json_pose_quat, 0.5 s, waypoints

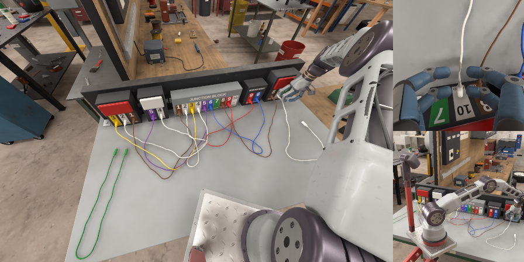R 968 -130 60, -1 20 -98, -46 87 18, 23, tips 19 -19 130, 18 20 131, -18 20 130, -18 -20 130. Base. Head 16 55. Camera 242 210 594, 55 16 -82, 28 -96 0
{"arm": {"position": [0.968, -0.130, 0.060], "rotation": [0.021, -0.233, 0.967, 0.097], "gripper": 0.023, "thumb": [0.019, -0.019, 0.130], "index": [0.018, 0.020, 0.131], "middle": [-0.018, 0.020, 0.130], "ring": [-0.018, -0.020, 0.130]}, "base": [0.000, 0.000, 0.000], "head": [0.282, 0.962]}

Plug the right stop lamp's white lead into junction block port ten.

{"arm": {"position": [0.863, -0.239, 0.060], "rotation": [0.008, -0.262, 0.965, 0.004], "thumb": [0.019, -0.020, 0.130], "middle": [-0.018, 0.019, 0.130]}}
